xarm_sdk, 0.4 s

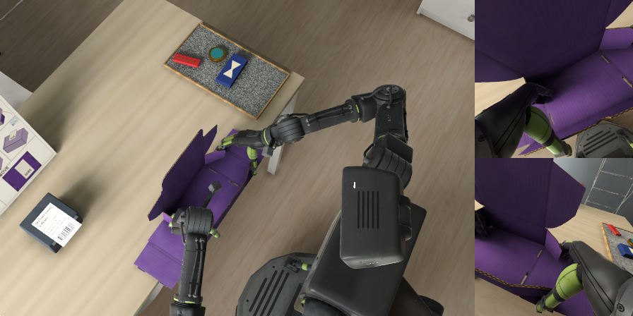R 421 -210 811, 6 42 -91, 100 -7 3, 96, tips 15 -14 122, 21 114 119, 4 102 125, -12 103 122, -27 98 106. L 422 24 818, -35 -13 -93, -94 5 35, 96, tips 15 16 121, 21 -104 125, 6 -106 124, -17 -107 120, -28 -101 104. Base. Camera 159 422 2306, 16 -39 -91, -89 -46 4
right.set_servo_cartesian([421.2, -210.4, 810.8, 177.8, -25.1, 86.9])
right.set_gripper_position(850)
right.move_thumb(14.6, -13.9, 122.3)
right.move_index(21.1, 114.2, 119.2)
right.move_middle(4.1, 101.7, 125.0)
right.move_ring(-12.3, 102.9, 121.6)
right.move_little(-27.1, 97.9, 105.6)
left.set_servo_cartesian([421.9, 24.0, 818.0, 159.4, -7.9, -89.9])
left.set_gripper_position(850)
left.move_thumb(14.8, 15.6, 120.6)
left.move_index(20.8, -104.3, 124.7)
left.move_middle(6.2, -106.2, 123.9)
left.move_ring(-16.9, -106.7, 120.0)
left.move_little(-28.4, -100.7, 104.3)
base.move(0.0, 0.0, 0.0)

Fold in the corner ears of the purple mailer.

right.set_servo_cartesian([431.0, -205.7, 812.6, 178.8, -25.2, 86.6])
right.set_gripper_position(445)
right.move_thumb(15.6, 28.8, 125.0)
right.move_index(20.5, 93.3, 124.7)
right.move_middle(4.0, 90.1, 125.6)
right.move_ring(-12.3, 103.6, 121.6)
right.move_little(-28.3, 102.8, 103.2)
left.set_servo_cartesian([416.8, 24.3, 807.3, 156.4, -8.6, -89.1])
left.move_thumb(15.2, 13.8, 121.7)
left.move_index(20.8, -105.8, 124.5)
left.move_middle(4.2, -106.0, 125.1)
left.move_ring(-12.8, -100.8, 122.1)
base.move(0.0, 0.2, 0.0)
